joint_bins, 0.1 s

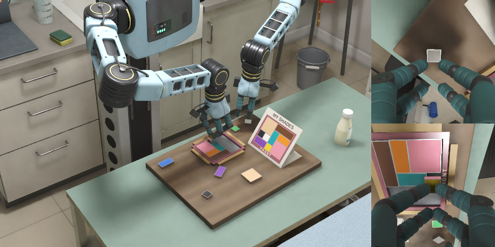R joints 81 35 -100 115 -103 74 90, 380 -57 67, 1 10 -100, -99 14 0, 5, tips 18 -11 129, 19 10 129, -19 6 128, -19 -7 128. L joints 90 36 -108 114 -93 71 24, 373 81 68, -7 -6 -100, 58 -81 1, 12, tips 19 14 131, 19 -14 131, -19 -14 131, -19 15 131. Torso joints 635. Base. Camera 1294 -1113 1154, -56 56 -61, 71 71 0

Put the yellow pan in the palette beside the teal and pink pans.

128 128 128 128 128 128 128 0 128 128 128 128 128 128 128 128 128 128 128 128 128 128 128 128 128 128 128 29 128 128 128 128 128 128 128 128 128 128 128 128 128 128 128 128
